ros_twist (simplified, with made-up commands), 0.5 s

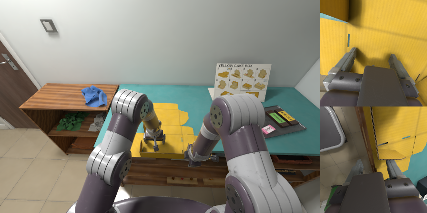R 361 -150 841, 31 0 -95, 95 -1 31, 66. L 471 48 817, 19 0 -98, -1 -100 0, 94. Base. Camera 22 2 1543, 72 2 -69, 3 -100 0

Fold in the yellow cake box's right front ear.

right_twist: {linear: {x: 0.011, y: 0.130, z: 0.016}, angular: {x: -0.01, y: 0.00, z: 0.01}}
right_gripper: {position: 0.044}
left_twist: {linear: {x: 0.000, y: 0.000, z: 0.000}, angular: {x: 0.00, y: 0.00, z: 0.00}}
left_gripper: {position: 0.094}
cmd_vel: {linear: {x: 0.000, y: 0.000}, angular: {z: 0.000}}
